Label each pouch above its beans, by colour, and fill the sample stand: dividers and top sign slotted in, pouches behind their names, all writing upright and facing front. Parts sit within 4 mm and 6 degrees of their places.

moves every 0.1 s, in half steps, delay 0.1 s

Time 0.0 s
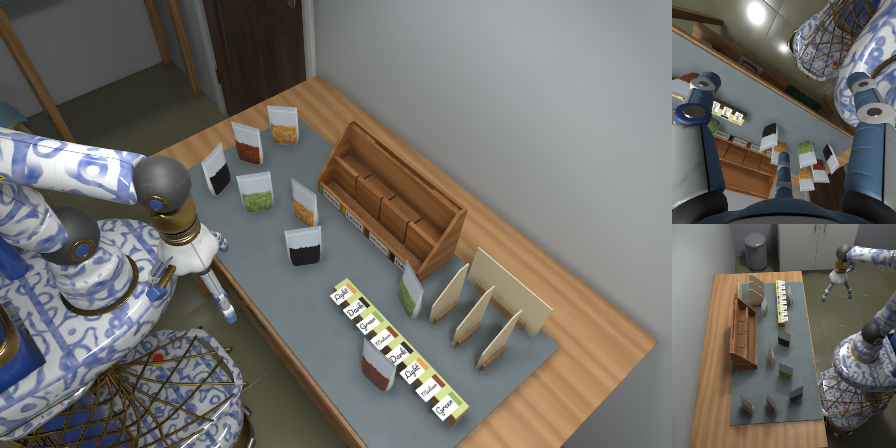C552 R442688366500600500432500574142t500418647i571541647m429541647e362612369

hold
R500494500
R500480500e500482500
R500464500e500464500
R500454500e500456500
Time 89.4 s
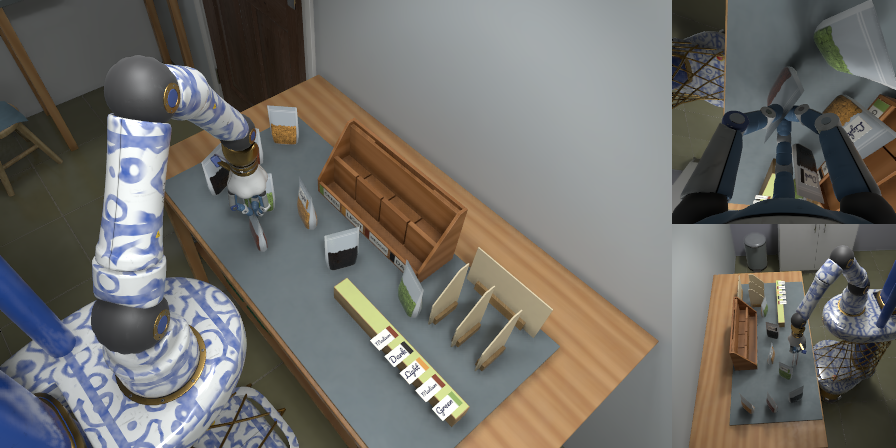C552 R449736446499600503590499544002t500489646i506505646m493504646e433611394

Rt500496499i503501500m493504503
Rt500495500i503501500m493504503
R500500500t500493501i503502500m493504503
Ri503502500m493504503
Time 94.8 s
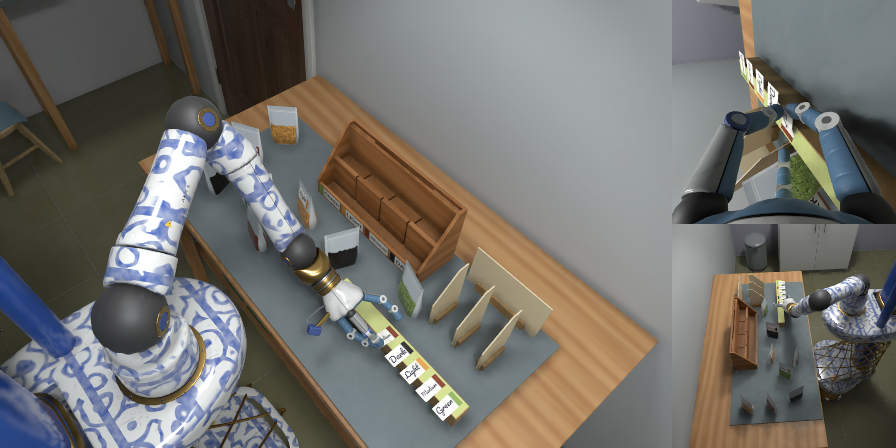C552 R519751370565555448495572569041t500491646i506503646m439535647e437649422

R501470498t500503500i493497496
R500480497t500504501i496498497
R500492500
hold
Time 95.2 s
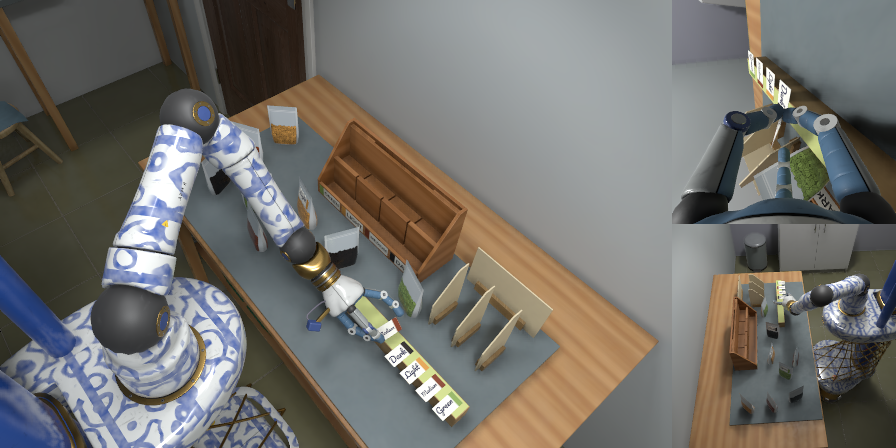C552 R519747370565555448495572569040t500491647i503504645m439535647e437645421

R500500500
R500496500t500500499i504499502
R500478500i501500501
R498458499503502500500t500499500i501500500
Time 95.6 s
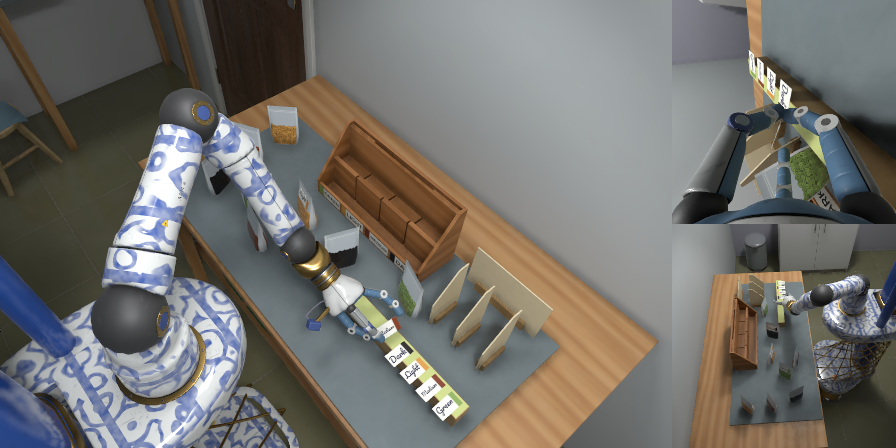C552 R520746370565555448495572569040t500492648i503505645m439535647e437644420

R494450505514512500500t500499500i500501499m499501500
R489452516526522501500t500498500i501501499m498501500
R480452535536530501500t500497500i502501500m497502500
R471454553540534499500t500493500i508504501m494503500
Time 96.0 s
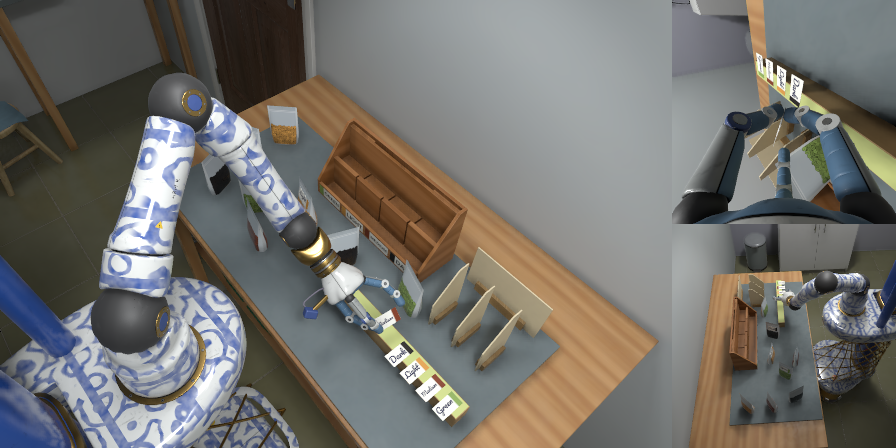C552 R517735373559562449503562578043t500490647i504506644m437536647e439624407

R463456567543538498500t500483500i521510501m492504500
R460462575543540498500t500475499i532515500
R458466581541544497500t500473499i540520497m497502500
R458468585538546497500t500473499i542522494
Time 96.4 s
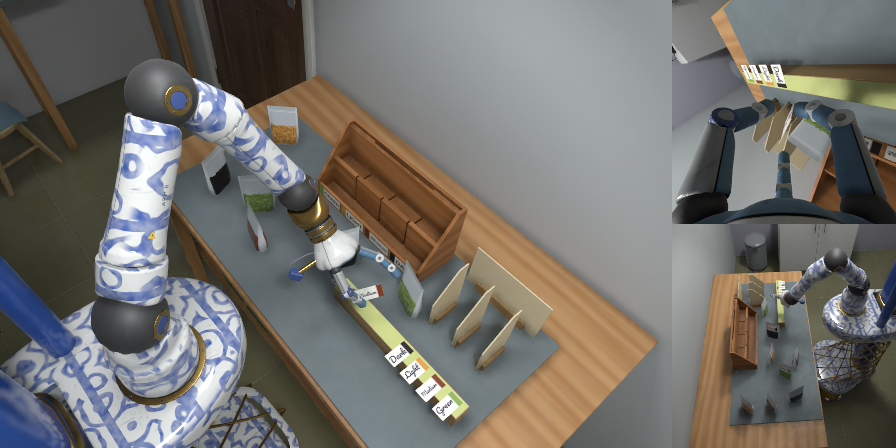C552 R510727386548575455524538589071t500475647i520513646m430540646e438613395

R459470586536546501500t500476500i539521491
R462472583535546502500t500483500i530516492
R463474581535548502500
R462476583532550503500i506503499
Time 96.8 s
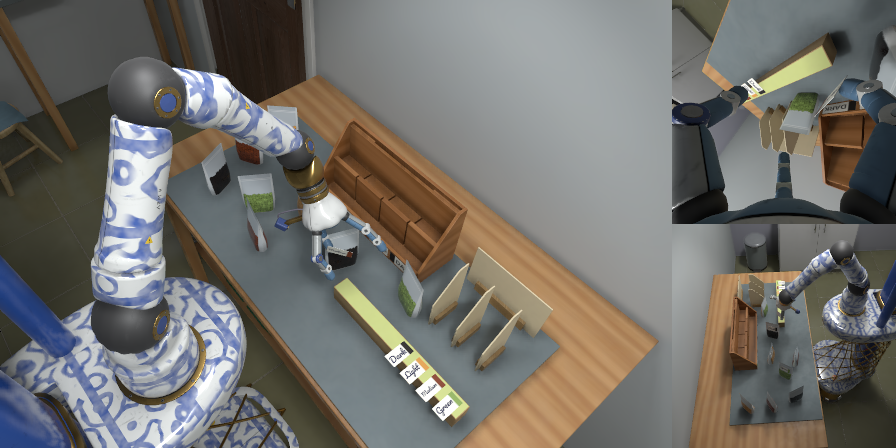C552 R499720406533587464559511580129t500443647i568538639m429541646e436608389

R462482583528550505500i500500502
R463486584527552507500i495498504
R463490584524554507500i491495505
R462492586523554509500i488494506
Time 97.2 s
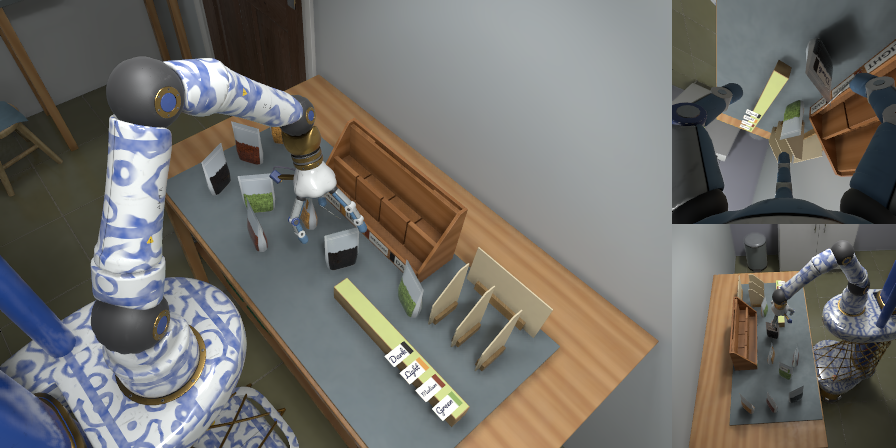C552 R491716424517595474585499553130t500441647i569539641m429541646e436610391

R463496589519554511500i487494505
R463498589516556511500i488494504
R464502587515556513500i489495502
R462504586515554513500i491496501
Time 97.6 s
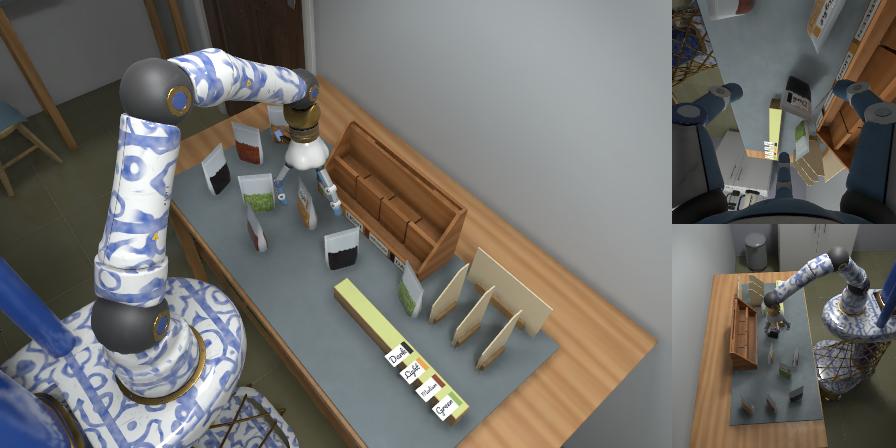C552 R483714441503598482598501520121t500441647i556532646m429541646e438614396

R463504584511554515500i494497501
R465506585509556516500
R465506585506556516500
R463506584503556519500i500499500
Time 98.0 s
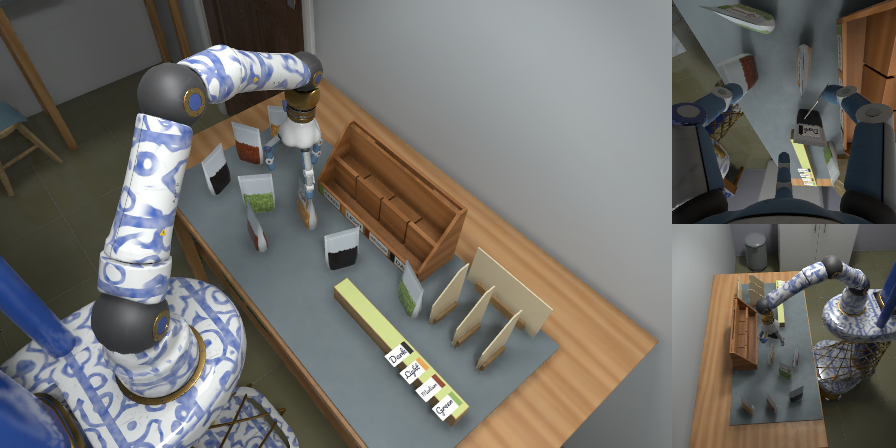C552 R473715462485599493596513474114t500441647i548528648m429541647e440623406

R464506582502556521500i501500499
R468508578502552521500i502500499
R473510567499546519500i502501499
R477510554497538518500i503501499m501499500
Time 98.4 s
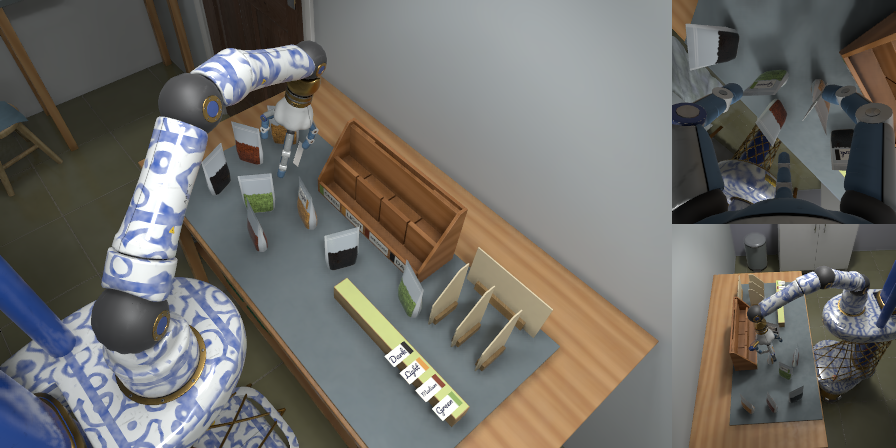C552 R466715478471596502579525443115t500441647i548528647m429541646e443631411

R483510535499524512500m502499500
R492506519500514507500i502501500m503498500
R497502508m504498500
Ri501501500m504498500
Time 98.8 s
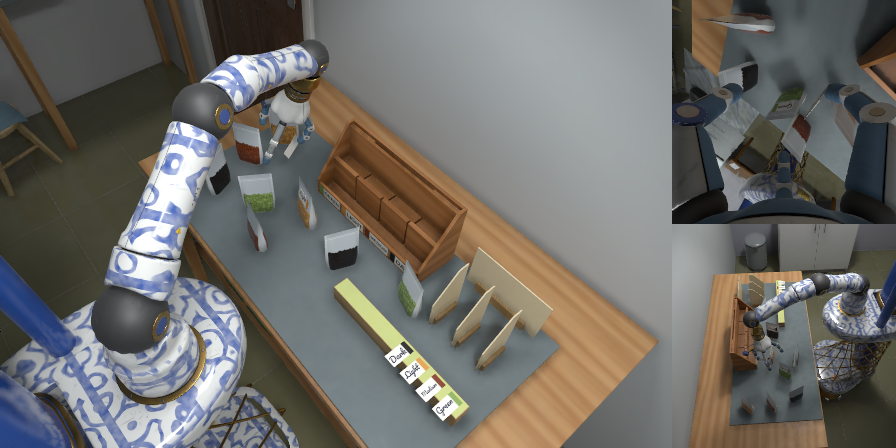C552 R462716487463593507563530429115t500441647i551529646m431540647e445638415

Rm504498500
Rm503498500
Rm503498500
Rm504498500
Rm504498500
Rm504498500 B502503500
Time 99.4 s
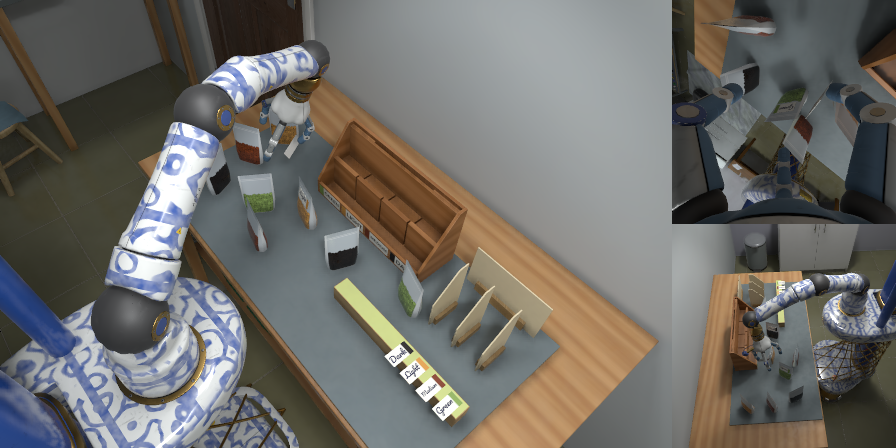C552 R462716487462592507563531428109t500441647i552530646m440535647e446638415

Rm504498500 B509513500
R499502502m504497500 B518525500
Ri499500501m504497500 B525536500
Rm504497500 B529542500
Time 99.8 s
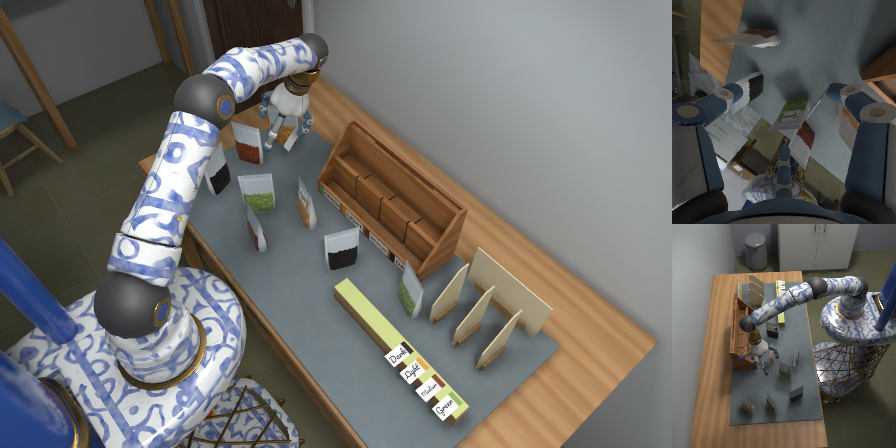C552 R461717496462592507562531428106t500441647i552530646m444533647e445638421

Rm504498500 B530545500
Rm504498500 B529542500
B524534500
B516523500
